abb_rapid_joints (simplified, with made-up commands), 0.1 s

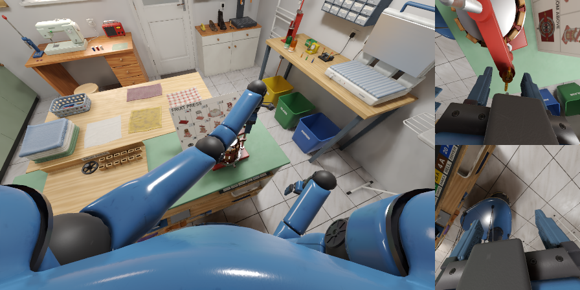R joints 40 -9 121 0 -112 -20, 300 -400 918, 0 0 -100, -34 -94 0, 94. L joints -35 59 47 0 -105 118, 610 -152 1089, 0 0 -100, 99 -11 0, 53. Torso joints 758. Base. Camera 101 1 1672, 56 1 -83, 1 -100 0
T_ROB_R: MoveAbsJ [40.0,-9.2,120.9,0.0,-111.9,-20.0], v10, fine, tool0;
T_ROB_R: g_MoveTo 94.0;
T_ROB_L: MoveAbsJ [-34.7,58.6,46.6,0.1,-105.3,118.2], v10, fine, tool0;
T_ROB_L: g_MoveTo 52.6;
Set_torso [758.3];
Set_base [0.0,0.0,0.0];

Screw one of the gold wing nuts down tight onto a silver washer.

T_ROB_L: MoveAbsJ [-34.7,58.6,46.5,0.1,-105.3,117.9], v10, fine, tool0;
